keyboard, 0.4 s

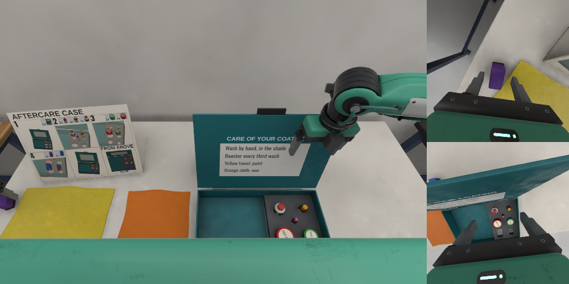R 273 465 301, 1 100 1, 100 -1 1, 100. L -793 748 260, 0 100 1, 92 -1 40, 62. Base. Head 0 54. Camera 789, 0 82 58, 100 0 0

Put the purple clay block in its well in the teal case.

L> f1 x39
